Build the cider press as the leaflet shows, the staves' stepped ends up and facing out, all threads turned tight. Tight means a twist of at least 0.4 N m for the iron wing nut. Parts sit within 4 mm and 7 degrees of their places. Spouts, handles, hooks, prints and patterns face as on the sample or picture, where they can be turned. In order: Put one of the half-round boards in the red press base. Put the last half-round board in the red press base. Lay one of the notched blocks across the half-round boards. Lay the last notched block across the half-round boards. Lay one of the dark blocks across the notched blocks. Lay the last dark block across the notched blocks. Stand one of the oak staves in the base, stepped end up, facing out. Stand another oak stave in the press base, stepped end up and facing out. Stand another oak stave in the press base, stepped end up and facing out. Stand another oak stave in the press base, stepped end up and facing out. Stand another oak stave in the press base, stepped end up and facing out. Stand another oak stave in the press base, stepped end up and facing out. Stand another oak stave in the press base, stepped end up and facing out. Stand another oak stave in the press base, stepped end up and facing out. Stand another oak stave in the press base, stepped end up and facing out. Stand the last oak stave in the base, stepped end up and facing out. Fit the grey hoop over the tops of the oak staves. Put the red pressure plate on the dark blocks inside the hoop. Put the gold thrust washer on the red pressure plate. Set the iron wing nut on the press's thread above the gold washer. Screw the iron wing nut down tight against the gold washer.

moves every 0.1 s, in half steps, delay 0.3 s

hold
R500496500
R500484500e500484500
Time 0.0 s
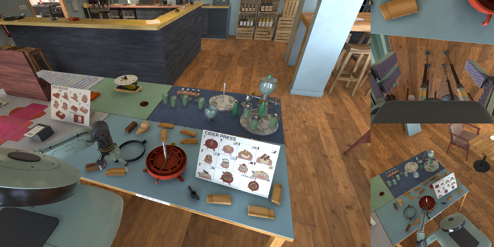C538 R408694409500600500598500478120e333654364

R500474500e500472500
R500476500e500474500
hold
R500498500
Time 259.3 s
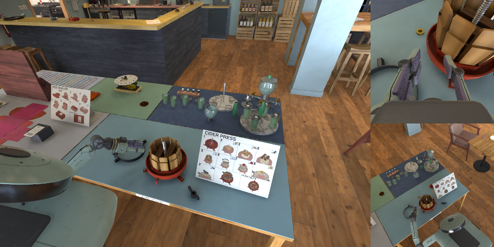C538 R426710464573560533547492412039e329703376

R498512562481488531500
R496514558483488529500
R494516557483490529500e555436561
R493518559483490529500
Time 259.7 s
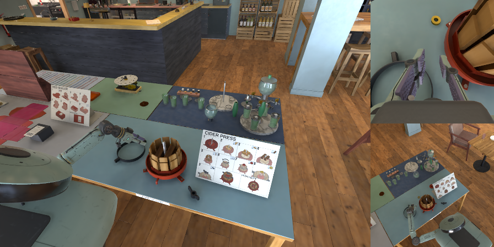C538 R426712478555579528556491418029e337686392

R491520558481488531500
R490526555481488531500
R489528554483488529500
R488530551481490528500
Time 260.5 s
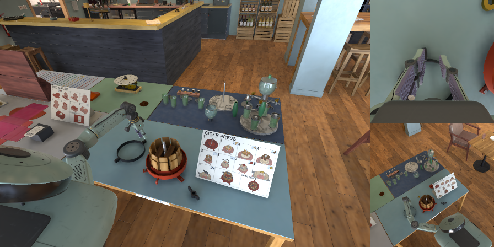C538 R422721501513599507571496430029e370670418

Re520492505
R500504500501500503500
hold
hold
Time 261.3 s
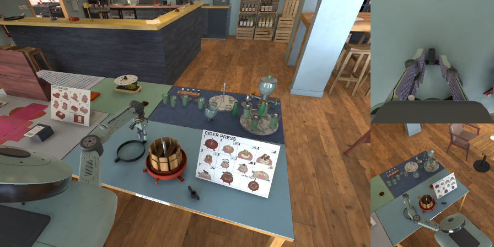C538 R421728504500600500574500433029e381671423

R500512500
hold
hold
R500500500500500500471
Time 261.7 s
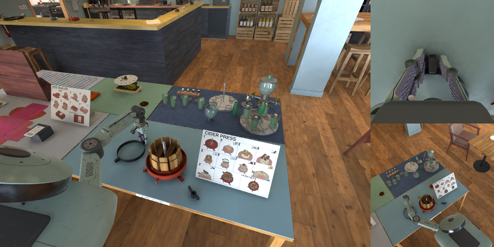C538 R421736504500600500574500433029e380675423

hold
hold
hold
hold
hold
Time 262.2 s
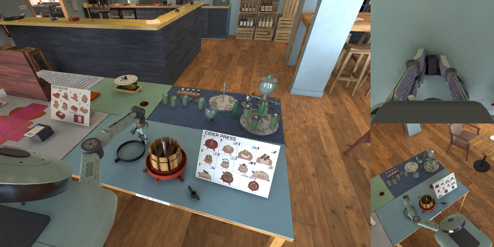C538 R421736504500600500574500433020e380675423

hold
hold
hold
hold
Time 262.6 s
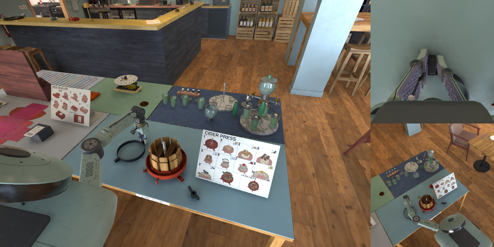C538 R421736504500600500574500433016e380675423

R498472496510500492500
R495444492520500482500
R487428490525500478500e413470455
R485424486524500475500
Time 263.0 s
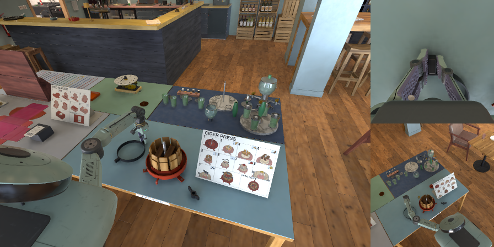C538 R421734504502600503574500433016e377674422

R483426483524500475500
R480428479524500475500
R476432474524500475500e423500438
R474432470526500476500e425504431
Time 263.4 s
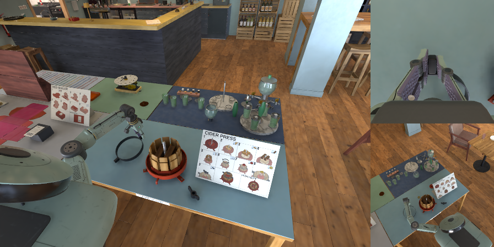C538 R418719501520595523575501433016e357670411

R470436468526500476500e430512430
R469440465526502476500
R466444463526502476500
R463448461523500477500
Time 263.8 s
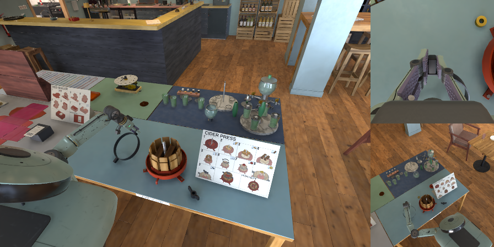C538 R412704495536584542575501434016e341671396

R460452457524500475500
R458454454526500476500e454558417
R456460453526500476500e464566416
R456464453526502476500e476574423
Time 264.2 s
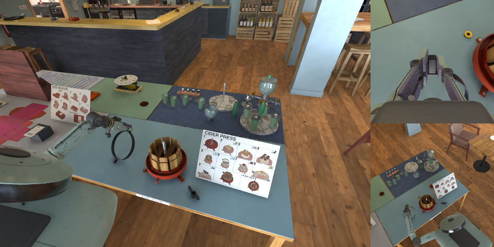C538 R404693486550566557575500434016e328682379

R455470450525502478500e485584424
R455468450523500477500e494582429
R468454464517500483500e500548458
R482444480511502490500e499506486
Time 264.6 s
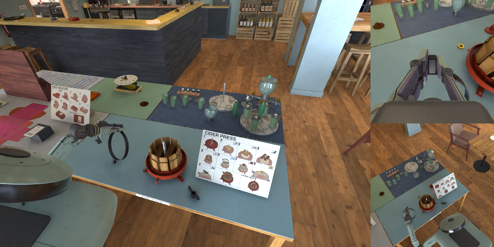C538 R395685475560543568575501434016e322698360

R493458491
hold
hold
hold
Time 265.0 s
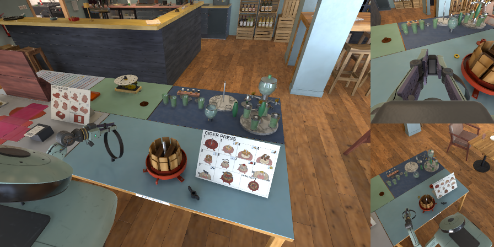C538 R390675469563531571574500433016e322703354

R514482488500508500500
R531466472500516500500
R553460455500522500500
R568462441500526500500e501488514
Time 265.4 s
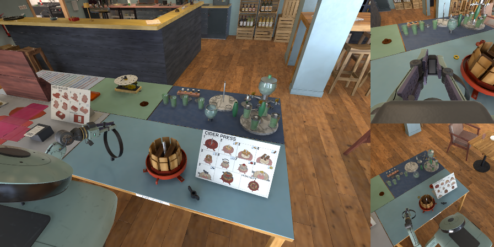C538 R392672468566531568572500430016e322703355

R578464432500528500500e501486517
R578468432500526500500e501488517
R581470432500526500500e502488520
R582470430500524500500e505486526
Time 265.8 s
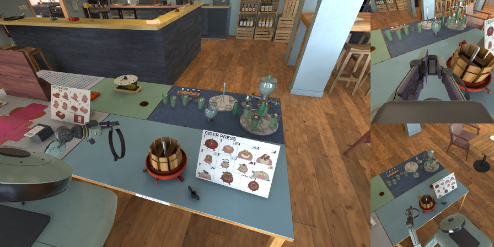C538 R404665457576531557560500420016e322700358

R581472432500524500500e503486525
R579474431500524500500e506484529
R580472429501524498500e508478530
R581474432501522498500e510472534
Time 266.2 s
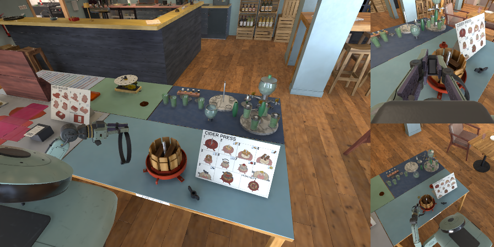C538 R422659442585531542545500410016e323696363

R578476432500522500500e513472540
R578476432500522500500e515470544
R579474431500522500500e517464545
R579474431500522500500
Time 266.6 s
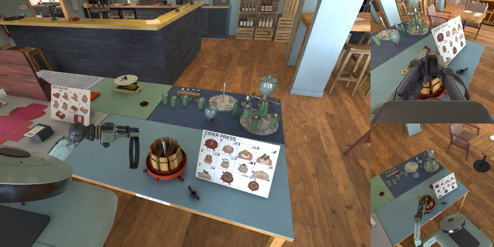C538 R440653427591531527529500404016e325691371

R580476429500522500500e526460553
R579478431501522498500e528458550
R578476432501522498500e535452551
R578474432498522499500e541446552
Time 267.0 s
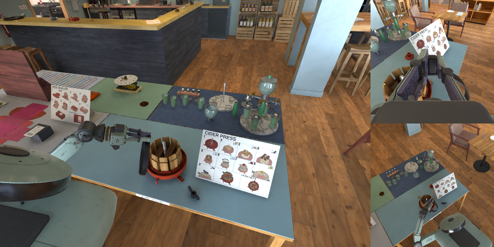C538 R458648412594531512513500401016e330682381

R578476432498522499500
R579476431501522498500
R581474432501520498500e562440551
R578474432500520500500e567434545
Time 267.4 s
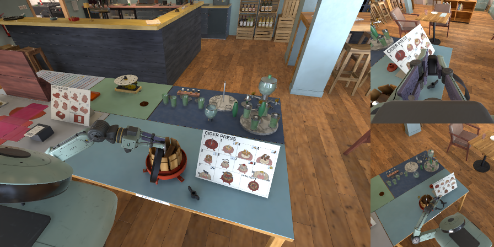C538 R475643397595531496496500400016e339670393

R578476432500520500500e574440544
R579476431501522498500e581444544
R577478434501520498500e585448537
R578476432500520500500e600460544
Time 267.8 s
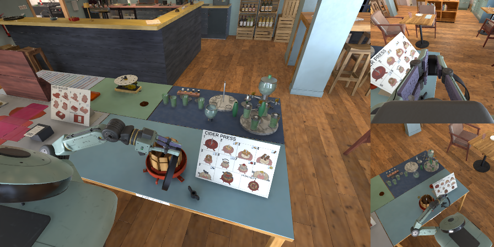C538 R493638381593531481480500402016e354656404

R580476433500520500500e614476547
R578478437498520499500e619490546
R568478441498518499500e610492534
R557482452500514500500e590494521
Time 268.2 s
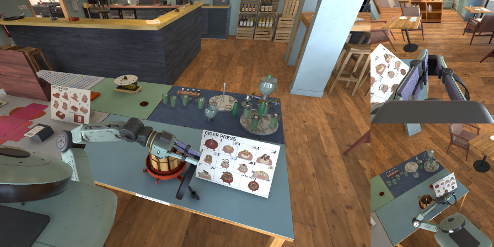C538 R510633366589531467465500406016e375648413

R532490475501508498500e553502513
hold
hold
hold
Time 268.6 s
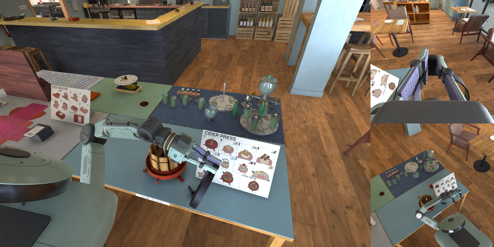C538 R522629356585531457455500411016e395647419

hold
hold
B501501500
B506505502
B512511504
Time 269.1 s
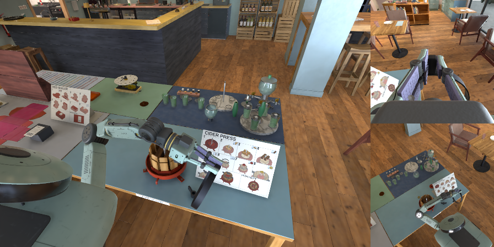C538 R522629356585530457455500411016e395647419

B518517506
B524523507
B529527508
B534532510
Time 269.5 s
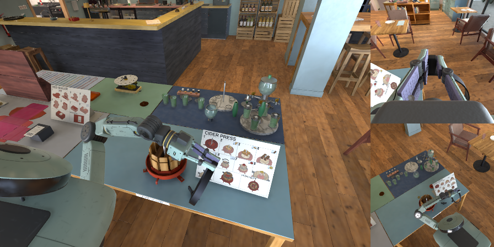C538 R518629363586530458456500410016e390647424

B538535512
B541539513
B543540513
B544541513
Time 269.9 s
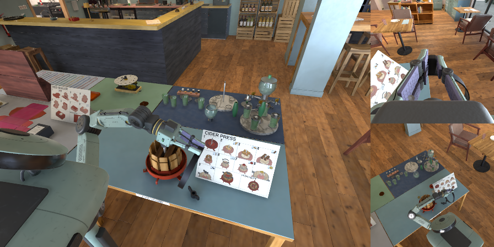C538 R505629383587530461459500409016e375647441

B544542513
B545543514
B543540513
B541538513
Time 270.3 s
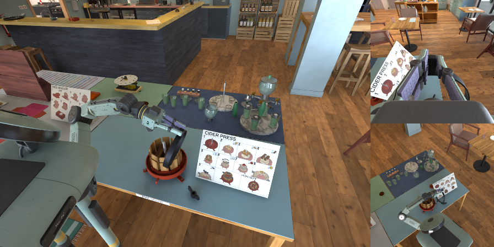C538 R487629410588530464463500407016e355647462

B538536512
B534533511
B530528509
B526523507
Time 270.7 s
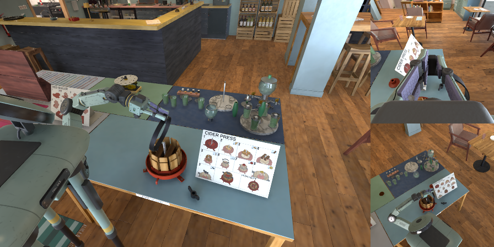C538 R468629435590530468466500406016e335647482

B520519506
B514513504
B507507502
hold
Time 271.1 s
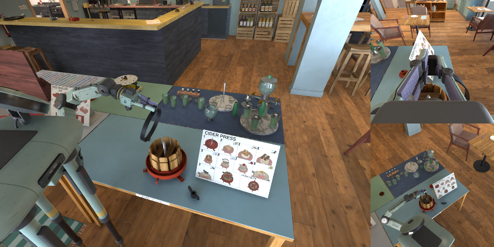C538 R456629450591530470468500405016e322647493

hold
hold
hold
hold
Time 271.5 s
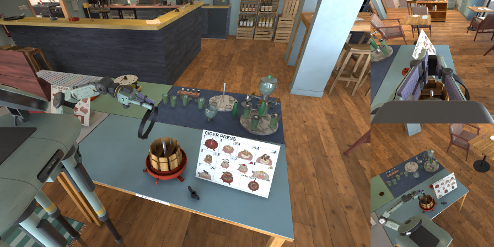C538 R454629452591530470469500405016e320647495

R494520506501500503500
R489540510
R490556508
R496558502e477518500
R500538500500498500500e486504496
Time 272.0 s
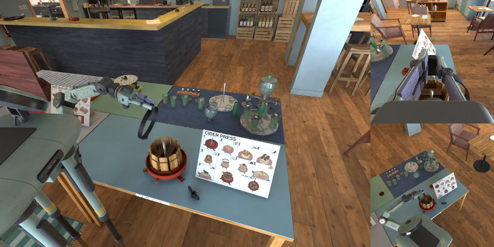C538 R454632452590531471469500405016e318649496

R500512500e494500499
hold
hold
hold
